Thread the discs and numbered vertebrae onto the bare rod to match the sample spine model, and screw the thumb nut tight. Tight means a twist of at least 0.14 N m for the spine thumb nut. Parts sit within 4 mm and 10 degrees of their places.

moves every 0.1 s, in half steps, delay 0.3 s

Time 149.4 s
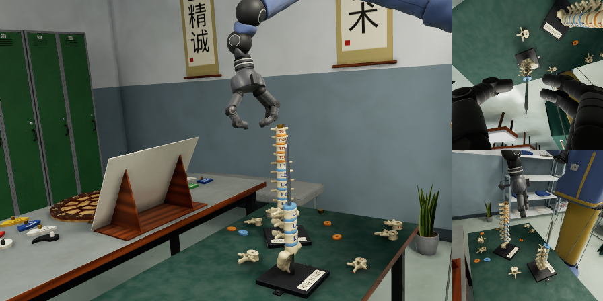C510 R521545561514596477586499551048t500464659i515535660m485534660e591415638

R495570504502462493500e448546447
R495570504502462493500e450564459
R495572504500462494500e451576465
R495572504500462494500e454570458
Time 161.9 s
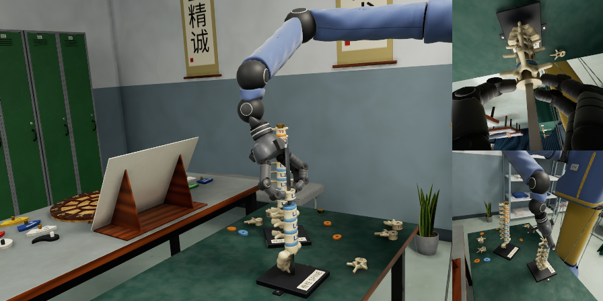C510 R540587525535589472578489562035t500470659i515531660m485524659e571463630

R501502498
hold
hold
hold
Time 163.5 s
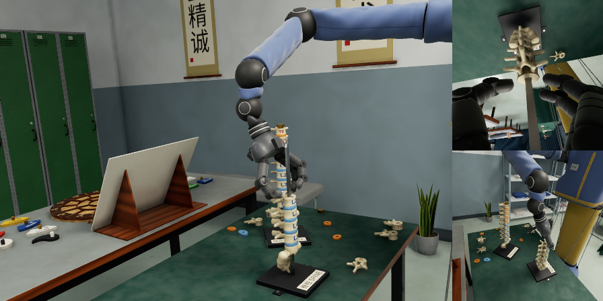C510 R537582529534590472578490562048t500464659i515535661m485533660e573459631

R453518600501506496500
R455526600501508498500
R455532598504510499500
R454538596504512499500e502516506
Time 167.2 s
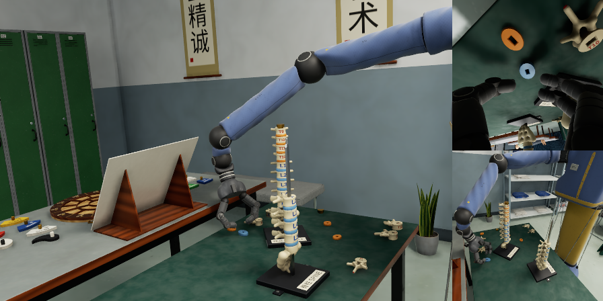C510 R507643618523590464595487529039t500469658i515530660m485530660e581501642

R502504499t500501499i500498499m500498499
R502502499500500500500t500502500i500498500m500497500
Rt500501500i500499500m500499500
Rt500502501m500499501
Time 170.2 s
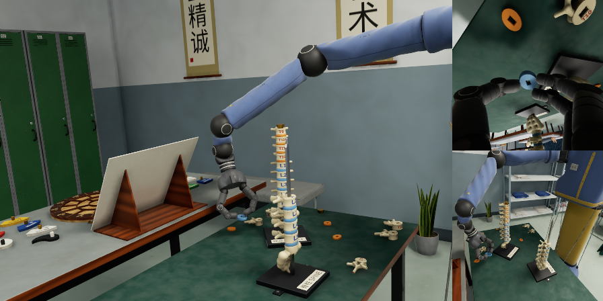C510 R506625610519591462598486515022t500476659i515523661m485518659e587489653

R506398439500524494500
R508396439500524494500
R515398439502526493500
R517396438502528493500e519468519
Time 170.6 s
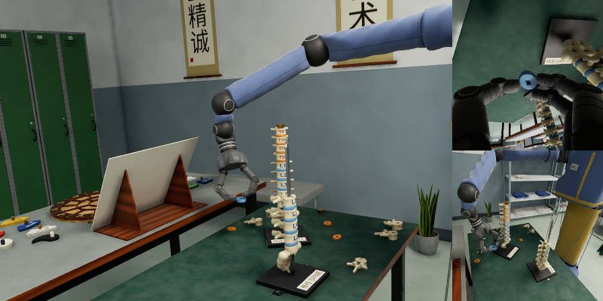C510 R506604598516590460598482497022t500476659i515523661m485518659e592480660

R521398439501528496500e521466521
R525400440501528498500
R527400439502528499500
R533406438502528499500
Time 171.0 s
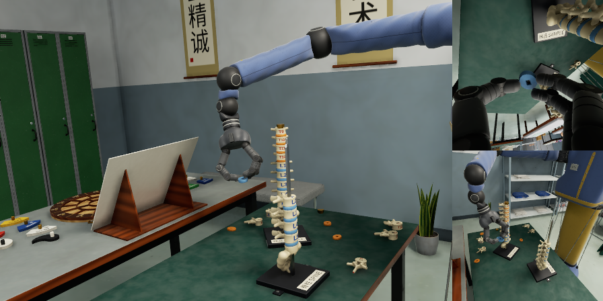C510 R510583587511591459595479477022t500476659i515523661m485517659e597473666

R534402435501528502500
R538408432501528502500
R540412427501528504500e518474511
R543418422502528506500e512470507
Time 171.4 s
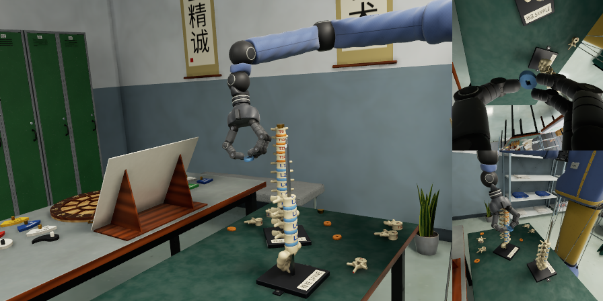C510 R516562574501592460588480457022t500476659i515523661m485517659e603467671

R546424417502528506500
R546430411499526504500
R546442404499526504500
R546456398499524504500
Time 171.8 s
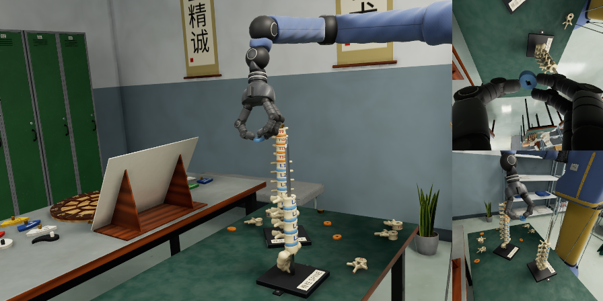C510 R524545559489592463578485439022t500476659i515523661m485517659e605461672

R545470394499522504500e457482457
R537488403499520504500e456484453
R527504418499516502500
R518518444500510500500
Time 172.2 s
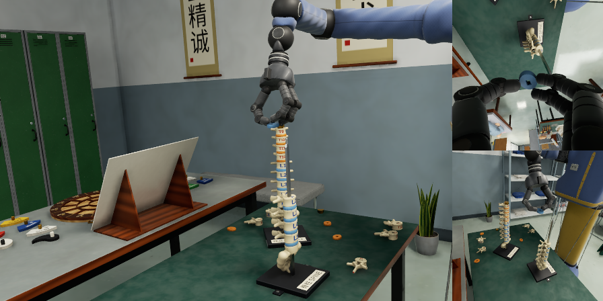C510 R534536539479591466566488426022t500476659i515523661m485517659e598456665

R511520467500506500500
R505518484t500502500
R504512493i500496498m500501500
hold
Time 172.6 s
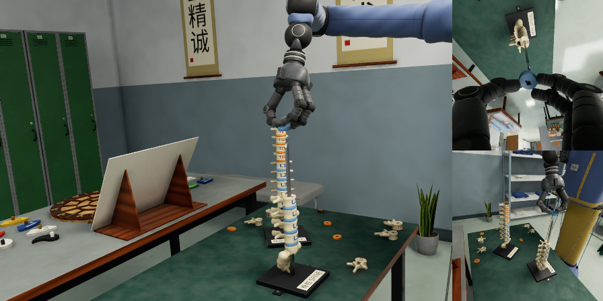C510 R538539527475591468559488420022t500476659i515523661m485517659e591456657

hold
R501498496500502500500
hold
R501498496500500500500
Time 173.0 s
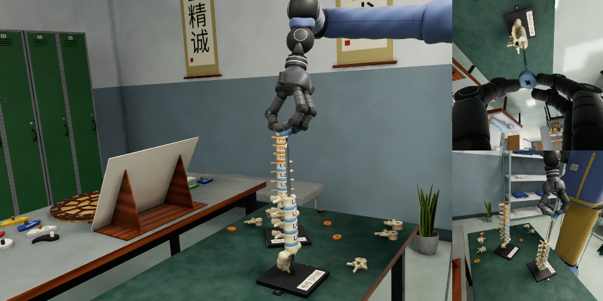C510 R538540526475591468559488420022t500476660i515523660m485518659e590457657

R501498498
hold
R503498497504506505500
R503500497508510512500
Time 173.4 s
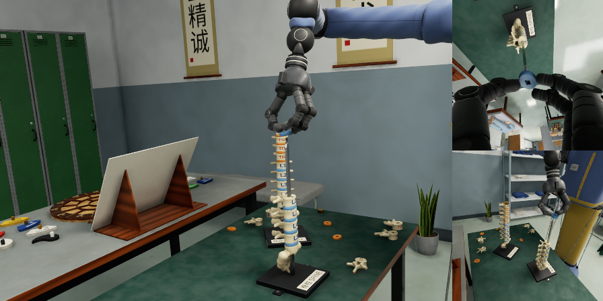C510 R538541526475591467559488420022t500476660i515523660m485518659e590457656

R503500495510510512500
R501500496507508508500
R501502498
R502504499
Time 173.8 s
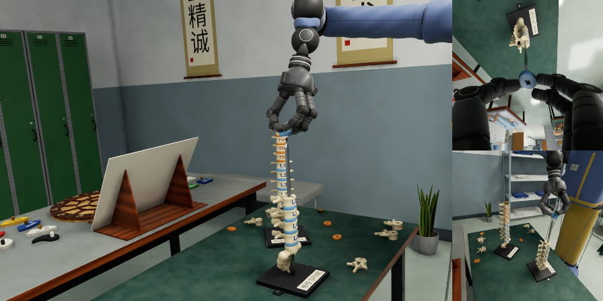C510 R538541526468591472555494417022t500476660i515523660m485518659e588455654

R500506500
R501508498
R501510496
R501510496
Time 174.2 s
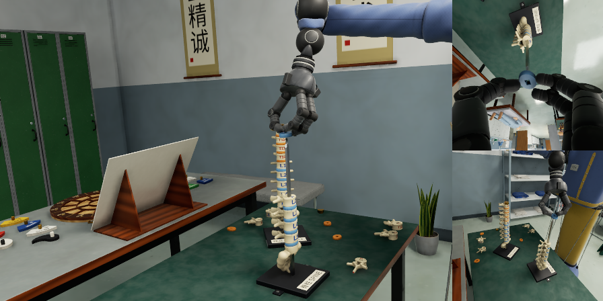C510 R538542527466590474554496416022t500476660i515523660m485518659e588455653

R501514496
R501518498
R501524498
R501528498
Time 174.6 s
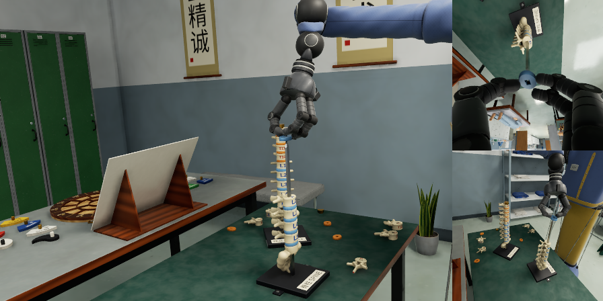C510 R538545526466590474554496416022t500476660i515523660m485518659e587457653

R503532497
R501536498
R501546496e499534502
R501554496e499540502
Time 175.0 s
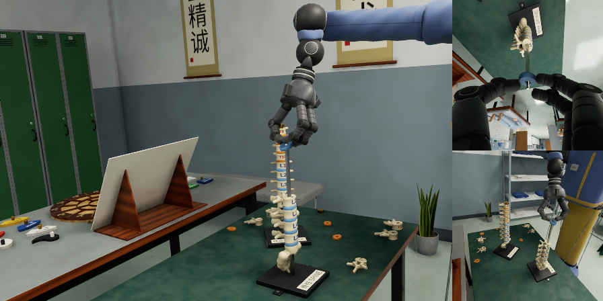C510 R538550527466590474554496416023t500476660i515523660m485518659e587462653

R501564498e499550504
R501574498
R501576498
R501576498
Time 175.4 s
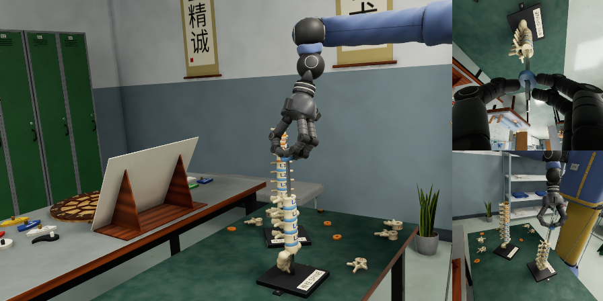C510 R538562526466590474554496416023t500476660i515523660m485518659e586469653

R501566498
R501552498e506536505
R501534498e505522503
R501522498e506518506
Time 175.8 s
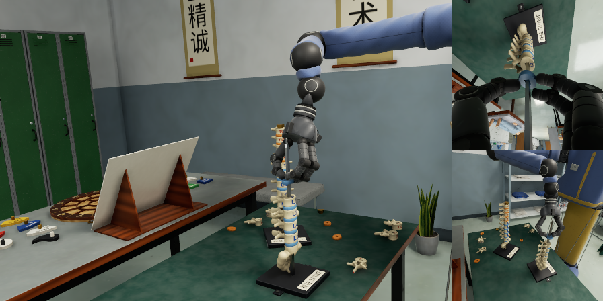C510 R538578526466590474554496416023t500476660i515523660m485518659e586482653

R501512498e506514506
R501508498e505512503
Re505510503
hold
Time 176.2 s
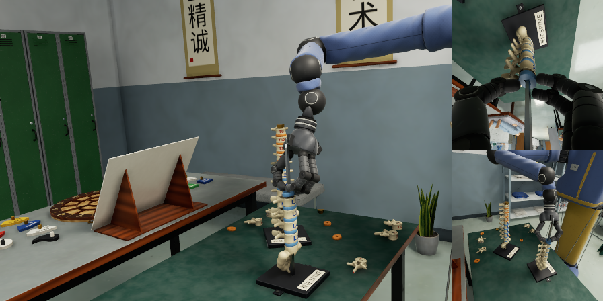C510 R538583526466590474554496416023t500476660i515523660m485518659e586485653

Rt500503498i500497499
Ri500496499m500499500
hold
Ri500497499e499476502
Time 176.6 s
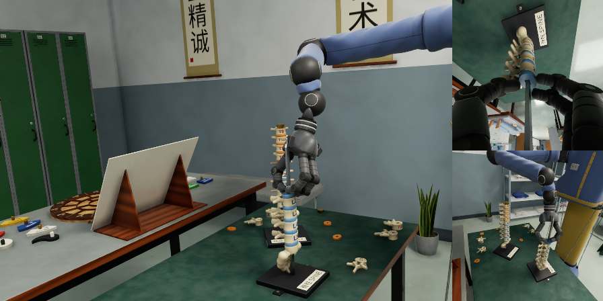C510 R538584526466590474554496416022t500476659i515523660m485518659e587486653

Re493446496
Re489432493
Rt500502499i500496499m500501500e491434490
Re489430485
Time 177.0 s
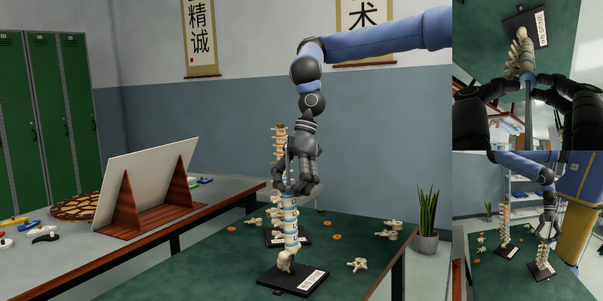C510 R538584526466590474554496416022t500476659i515523660m485517659e585480652

R499498498e490428482
Re492430481
Re490432476
R499496498e492434475
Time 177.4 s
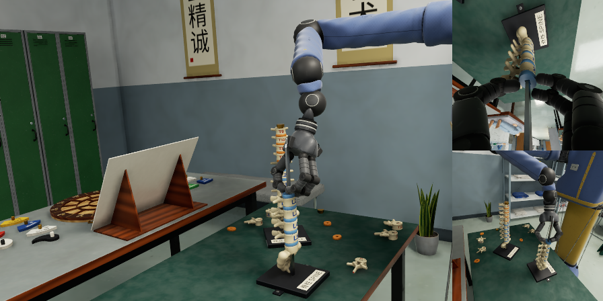C510 R538584526466590474554496416023t500476659i515523661m485518659e583465648

Re494434473
Re493440469
Re493434464
Re492438461
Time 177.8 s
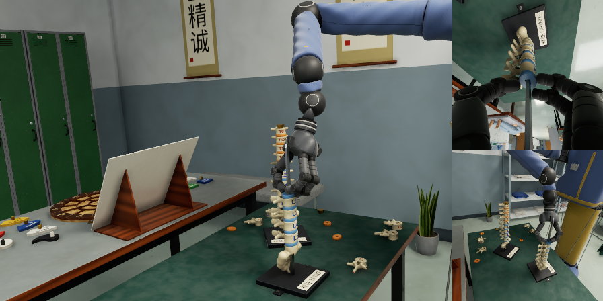C510 R538584526466590474554496416023t500476659i515523661m485518659e580450642

Re493440458
R499496498i500495498m500499500e495440458
Rt500503499e498462471
Ri500495497
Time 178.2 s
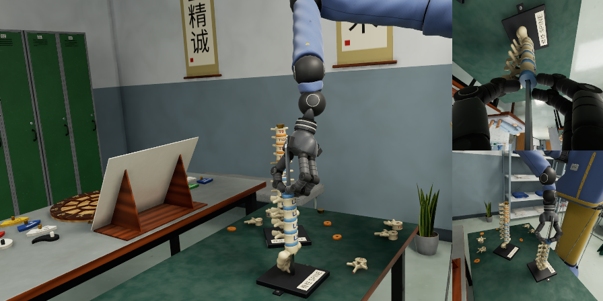C510 R538584526466590474554496416023t500476659i515523661m485518659e578437633

hold
hold
Rt500502499i500497499e502516512
R501500496t500499500i500499500e502526520
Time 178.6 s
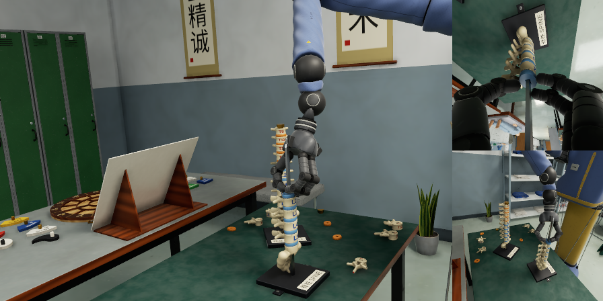C510 R538584526466590474554496416022t500476659i515524661m485517659e578431629

Rt500498500i500501500m500501500e504532526
R501496498t500497500i500503500m500503500e505530524
R502490499t500496500i500504500m500505500e506514519
R504484499t500494500i500506500m500509500
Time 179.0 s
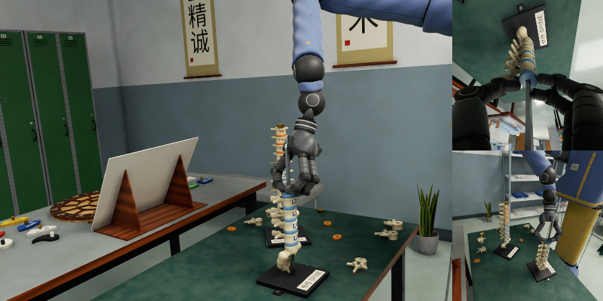C510 R538584526466590474554496416023t500476659i515524661m485517659e578435632

R509472501t500490500i500509500m500514501
R515464508t500492500i500506500
R529460527t500495500
R545468545i500501499e545474551
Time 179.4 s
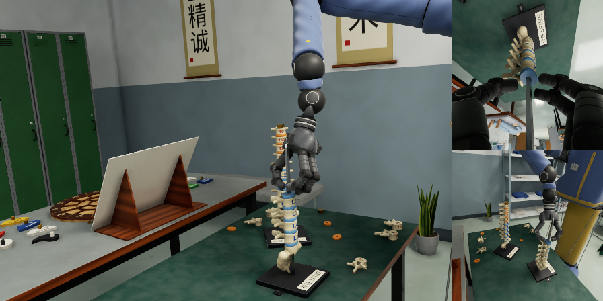C510 R538581527466590474554496416037t500469659i515531661m485526659e580434634

R560486565499502498500e554486567
R566504578501502496500e558500579
R566518584502502493500e559514582
R564526585502502493500e563520581
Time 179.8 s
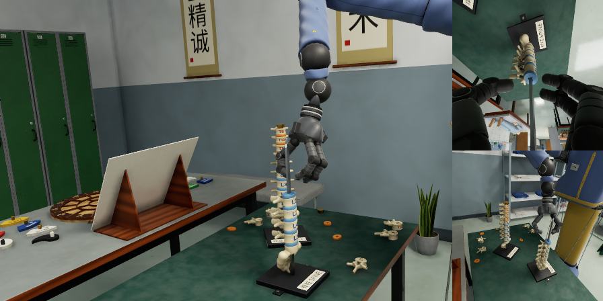C510 R547575536466590474553496415047t500464659i515534660m485533660e588429643

R560532586501502491500e566522578
R558532587503502491500e568522578
R554532588503502491500e572524576
R550536589503502491500e572526572
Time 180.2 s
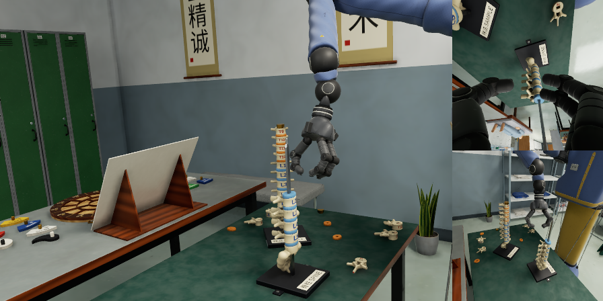C510 R560580555470592475552494415047t500464659i515534660m485534660e601432660

R543536593502504493500e578526570
R536538596502504493500e582526569
R529538600502502493500e588528567
R520538600501502496500e587528559
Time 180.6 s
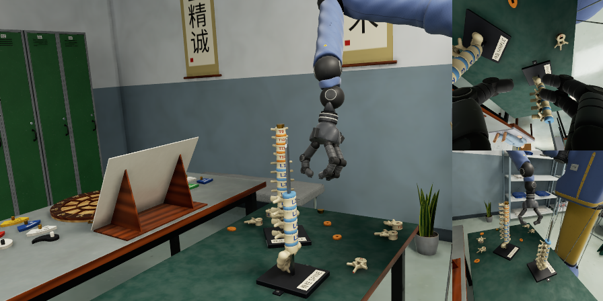C510 R570588574474594477550493414047t500464659i515534660m485534660e616437675

R508536602
R498536601500504500500
R485534601e592564555
R476534597498504501500e607592561
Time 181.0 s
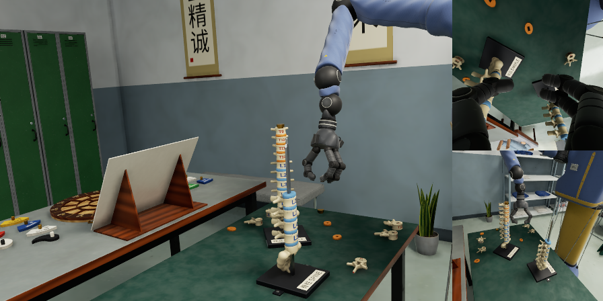C510 R574596596477595477549491413047t500464659i515534660m485534660e634443688

R465536599497504503500e606610553
R459536596498504507500e594606540
R453534592496504507500
R447532587496504507500
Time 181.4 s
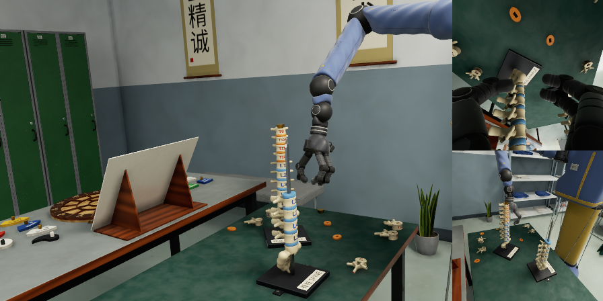C510 R569604617476594476547489412047t500464659i515534660m485534660e654459699

R442536585497502509500
R440538583497504509500
R439540581497504509500
R439542580497504509500
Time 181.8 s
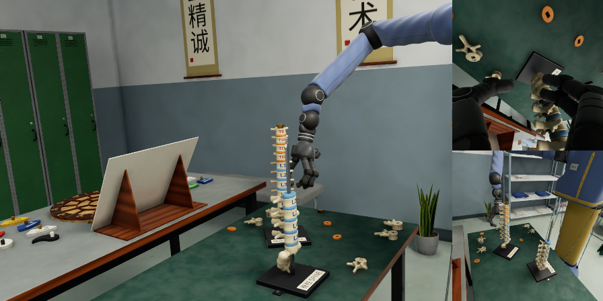C510 R557612636471592473546489412047t500464659i515534660m485534660e662470702

R440548577497502509500e506580498
R443552572498502507500e492580494
R452554563500502506500e478560490
R459546544e467536487
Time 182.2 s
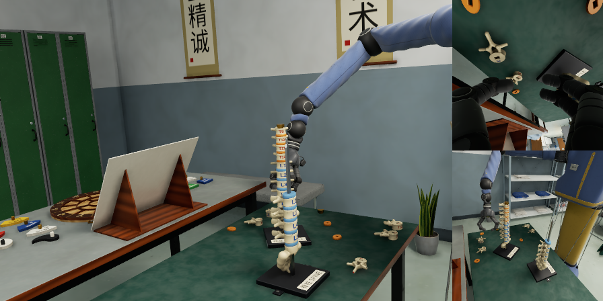C510 R544622653466589470545488411047t500464659i515534660m485534660e660480702

R476538524
R487530512
R495518504
R498508499501500502500
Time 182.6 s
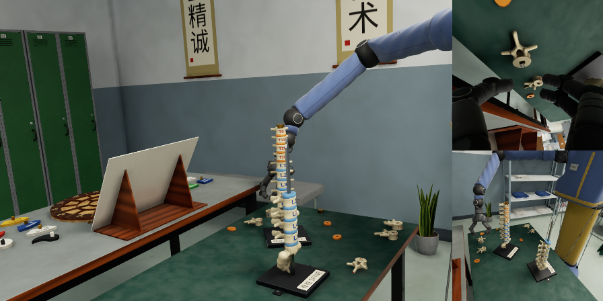C510 R536632663464588470545488411047t500464659i515534660m485534660e655489699

hold
hold
hold
R501504498
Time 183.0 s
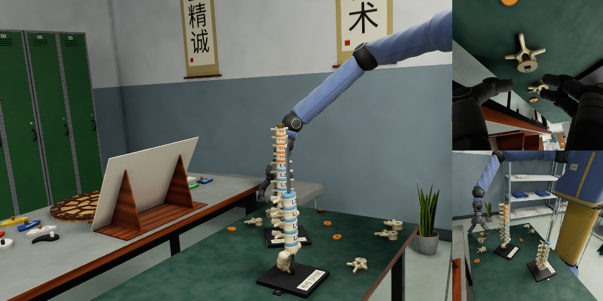C510 R535636664463588470545488411047t500464659i515534660m485534660e654491699

R503514497
R503532497
R501540498
R501534498
R501520498
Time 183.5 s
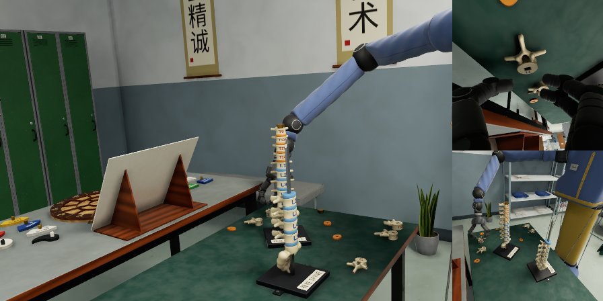C510 R535638664463588470545488411047t500464659i515534660m485534660e653493698

R501508498
R501504498
R501502498
hold
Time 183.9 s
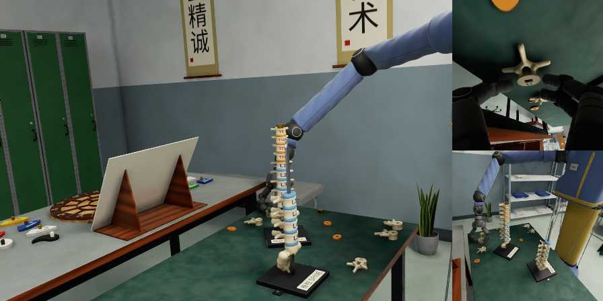C510 R535645664463588470545488411047t500464659i515534660m485534660e651497697

R499498498
hold
hold
hold
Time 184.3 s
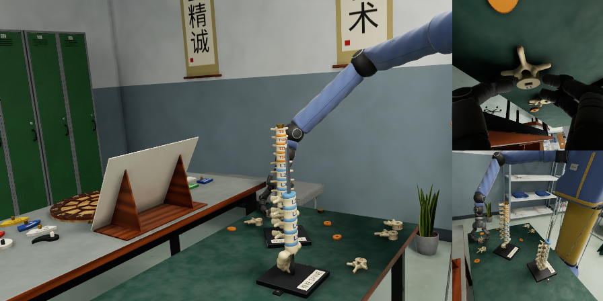C510 R535646664463588470544488411047t500464659i515534660m485534660e651497697

Rt500508500i500492500m500492500
Rt500511500i500488500m500489500
Rt500510500m500494500
Rt500499499i500501500m500495500
Rt500500498i500498498m500500499
Rt500502497i500496497m500499499
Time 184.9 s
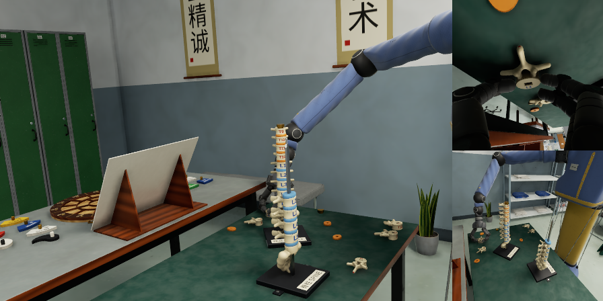C510 R535646664463588470544488411035t500470660i515529661m485526660e651497697

Rt500505498i500494498m500498499
hold
Rt500505499i500494499
hold
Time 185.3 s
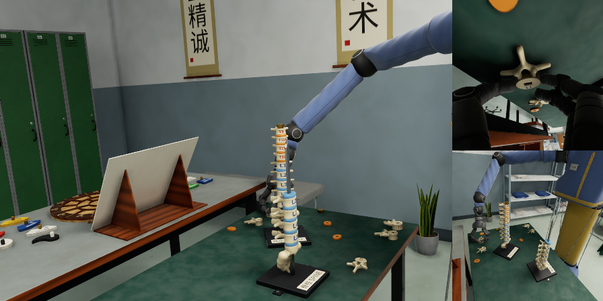C510 R535646664463588470544488411035t500469658i515529660m485524659e651497697

Ri500493498m500499500
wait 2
R501494498
R501492498
R501486498e496494499
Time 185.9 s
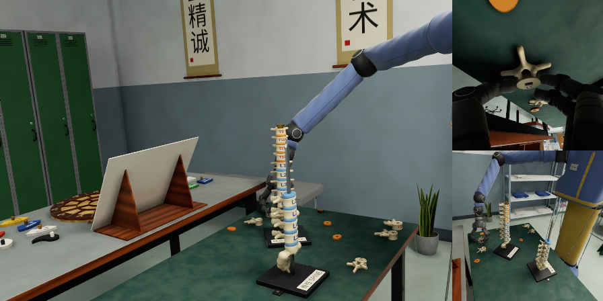C510 R535646664463588470544488411033t500470659i515530661m485522659e651497697

R501480498e494488500
R501466498500496500500e499484502
R501454496500494500500e499482504
R496434495499490498500
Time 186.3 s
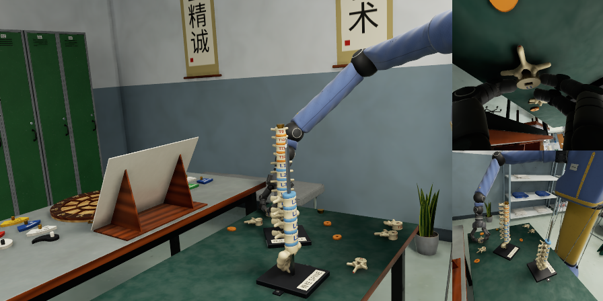C510 R535644664463588470544489411033t500470659i515530661m485522659e651495697

R496420493499486498500
R491400486499480498500
R489390478499476498500e485436500
R485386471499474498500
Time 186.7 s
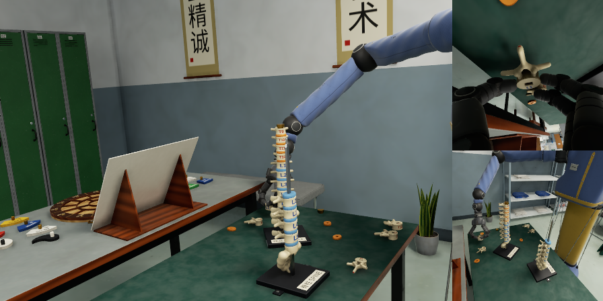C510 R535634663465588468549488414033t500470659i515530661m485522659e653488699

R482388468497472497500
R481390464497470497500
R478390461497470497500
R478392456495470497500e454440479
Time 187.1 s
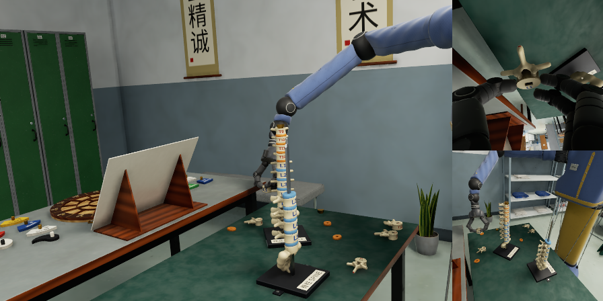C510 R533613659471588463563488423033t500470659i515530661m485522659e651475699

R477394453495470497500
R475394451495468497500
R473396448495466497500
R475398445496466499500
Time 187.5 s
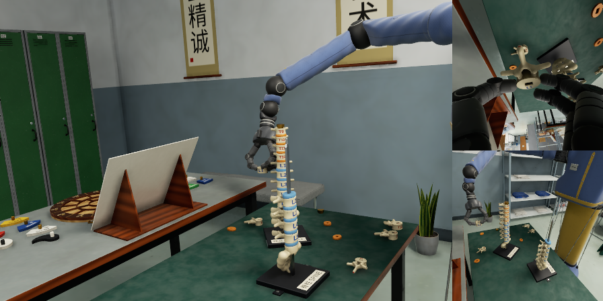C510 R528591651480587455577486438033t500470659i515530661m485522659e645462696

R475398441496468499500e440436460
R477400438498468499500
R478402434498466501500
R482408428498466501500
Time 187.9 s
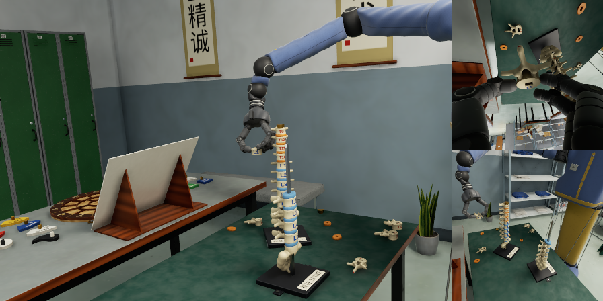C510 R524570641491586450589484458033t500470659i515530661m485522659e635449690

R487412423498468501500
R493418416498468501500
R498426411498468501500
R505436402500468500500
